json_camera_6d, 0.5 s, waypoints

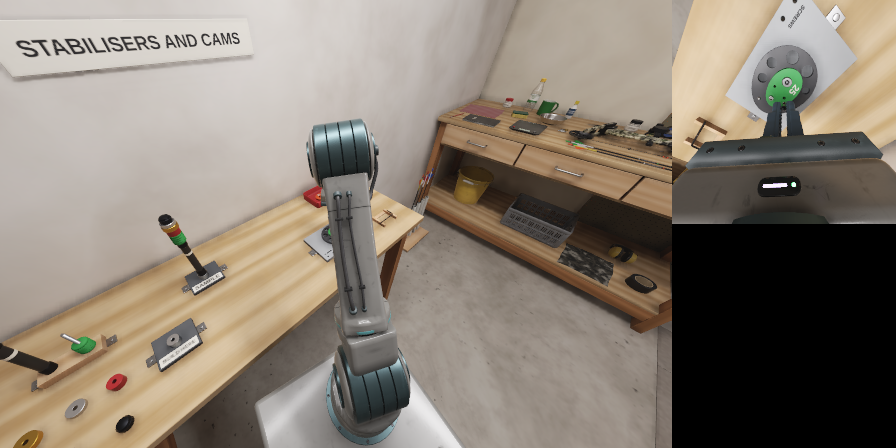R 3 -22 849, -1 74 68, -100 -3 2, 7. Base. Camera 644, 0 -73 -68
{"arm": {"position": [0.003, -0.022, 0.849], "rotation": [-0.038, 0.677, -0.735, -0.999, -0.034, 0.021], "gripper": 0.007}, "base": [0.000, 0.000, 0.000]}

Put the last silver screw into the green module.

{"arm": {"position": [0.003, -0.012, 0.857], "rotation": [-0.039, 0.676, -0.736, -0.999, -0.035, 0.022], "gripper": 0.000}, "base": [0.000, 0.000, 0.000]}
